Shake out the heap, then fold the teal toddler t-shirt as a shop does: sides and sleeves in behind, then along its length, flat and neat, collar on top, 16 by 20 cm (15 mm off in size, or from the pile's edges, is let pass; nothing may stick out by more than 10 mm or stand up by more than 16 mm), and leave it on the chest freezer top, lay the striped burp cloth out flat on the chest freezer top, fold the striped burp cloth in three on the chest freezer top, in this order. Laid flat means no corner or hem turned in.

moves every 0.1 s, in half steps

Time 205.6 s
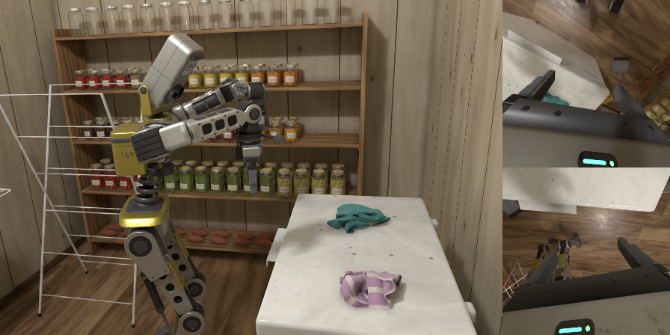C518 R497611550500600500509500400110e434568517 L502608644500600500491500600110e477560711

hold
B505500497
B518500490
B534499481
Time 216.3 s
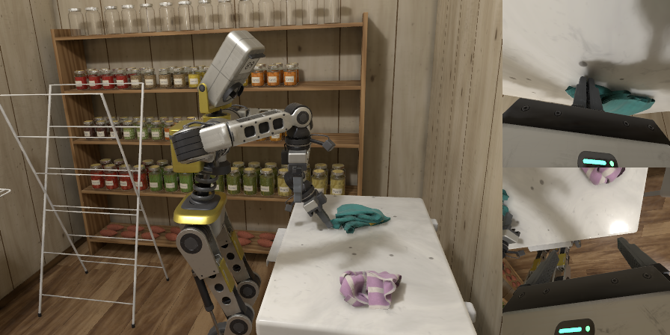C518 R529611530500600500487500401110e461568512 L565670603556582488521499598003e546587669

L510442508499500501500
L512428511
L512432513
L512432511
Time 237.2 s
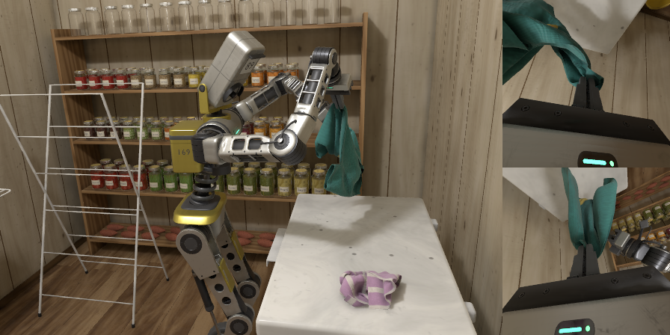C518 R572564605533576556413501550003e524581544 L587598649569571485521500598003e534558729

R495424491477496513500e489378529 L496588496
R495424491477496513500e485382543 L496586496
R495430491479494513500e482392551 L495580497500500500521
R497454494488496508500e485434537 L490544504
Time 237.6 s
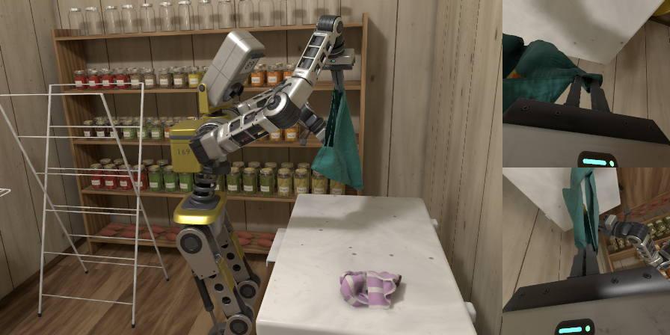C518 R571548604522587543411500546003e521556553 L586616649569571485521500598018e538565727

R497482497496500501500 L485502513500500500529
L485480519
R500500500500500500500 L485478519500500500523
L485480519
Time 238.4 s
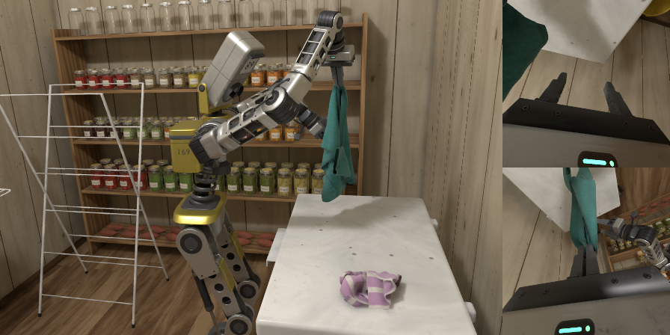C518 R570546603522588542411500546003e520553555 L580612655569571485521500598070e533564734

hold
hold
hold
hold
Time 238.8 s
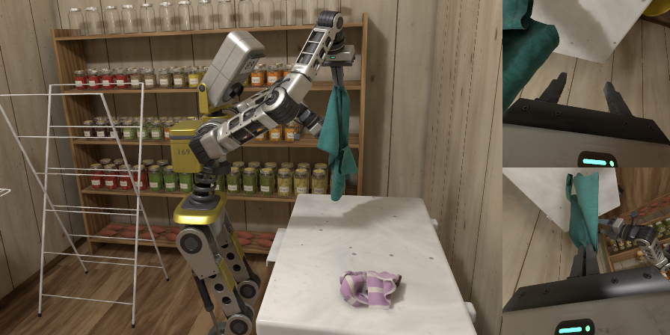C518 R570546603522588542411500546003e520553554 L580612654569571485521500598070e534564734

hold
hold
hold
hold
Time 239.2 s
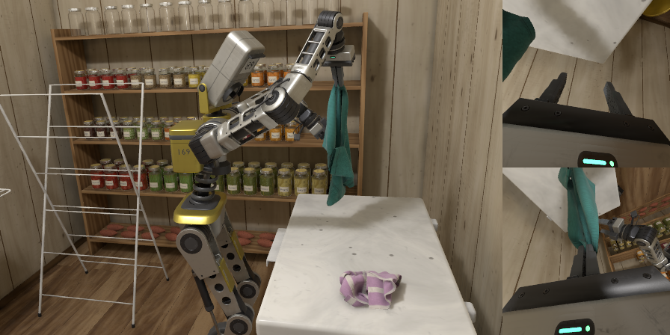C518 R570546603522588542411500546003e520553554 L580612654569571485521500598070e534564734

hold
hold
hold
hold
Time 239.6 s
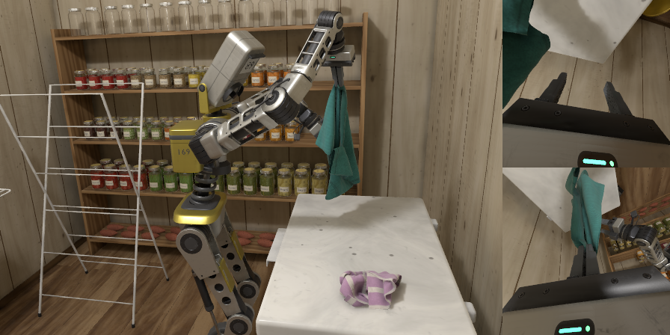C518 R570546603522588542411500546003e520553554 L580612654569571485521500598070e534564734

hold
hold
hold
hold
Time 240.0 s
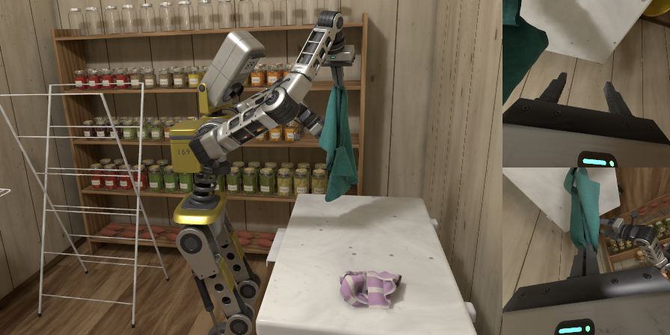C518 R570546603522588542411500546003e520553554 L580612654569571485521500598070e534564734

hold
hold
hold
hold
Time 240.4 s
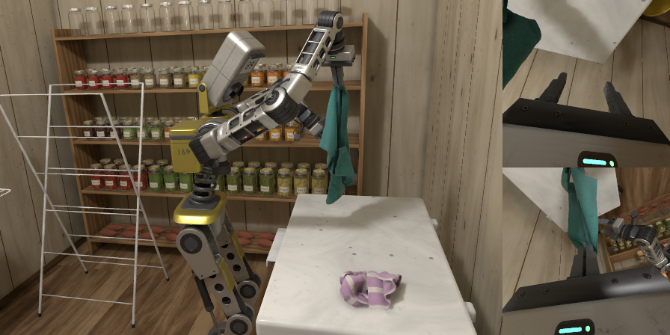C518 R570546603522588542411500546003e520553554 L580612654569571485521500598070e534564734

hold
hold
hold
hold
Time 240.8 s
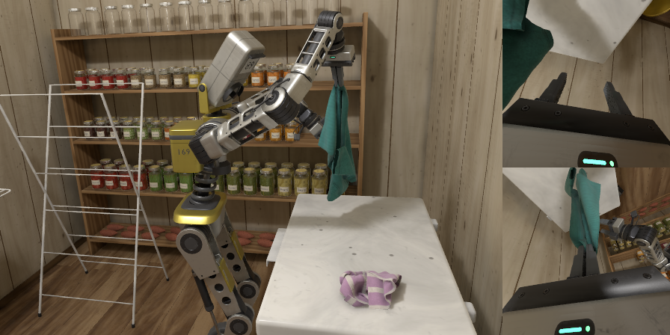C518 R570546603522588542411500546003e520553554 L580612654569571485521500598070e534564734

hold
hold
hold
hold
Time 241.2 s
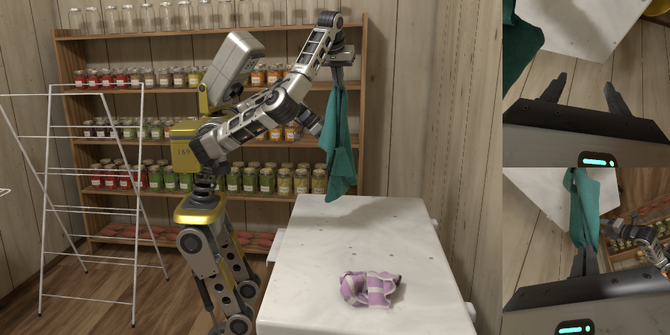C518 R570546603522588542411500546003e520553554 L580612654569571485521500598070e534564734

hold
hold
hold
hold
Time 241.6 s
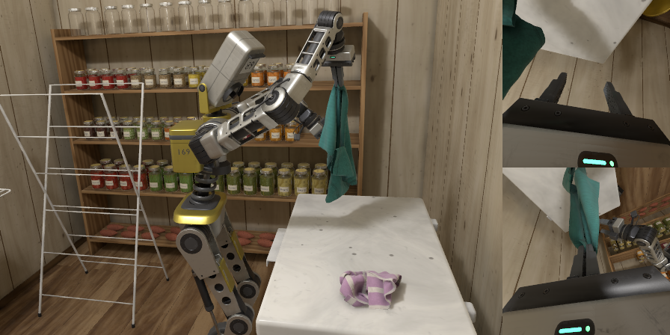C518 R570546603522588542411500546003e520553554 L580612654569571485521500598070e534564734

hold
hold
hold
hold
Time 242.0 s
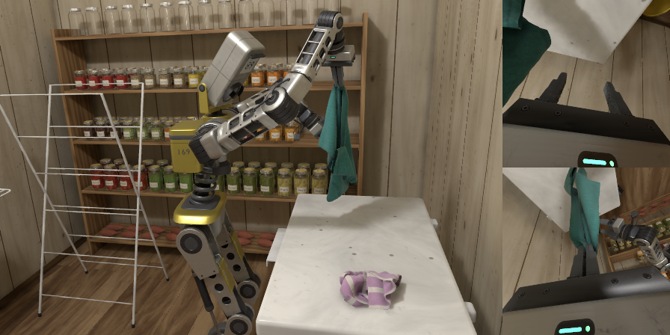C518 R570546603522588542411500546003e520553554 L580612654569571485521500598070e534564734

hold
hold
hold
hold
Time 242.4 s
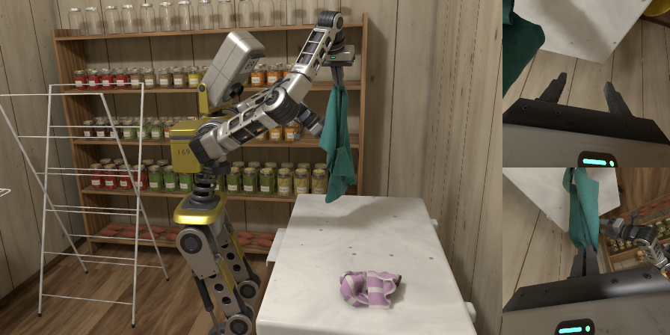C518 R570546603522588542411500546003e520553554 L580612654569571485521500598070e534564734

hold
hold
hold
hold
